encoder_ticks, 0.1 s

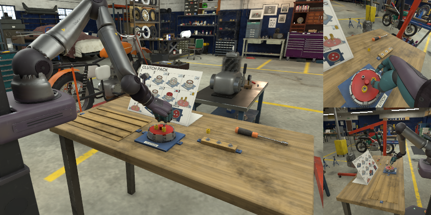R joints -7 56 -45 125 -31 -42 93, 470 -217 100, 36 22 -91, 52 -86 0, 14, tips 15 26 124, 15 68 126, 7 43 74, -10 40 66, -22 39 60. Torso joints 796. Base. Camera -244 -780 489, 73 59 -34, 63 -78 0
1966,2684,1536,3465,1693,1568,3103,14,15,26,124,15,68,126,7,43,74,-10,40,66,-22,39,60,796,0,0,2048

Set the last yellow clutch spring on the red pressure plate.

1964,2677,1537,3443,1695,1606,3119,19,15,22,124,14,71,126,7,43,74,-10,40,66,-21,39,59,796,0,0,2048
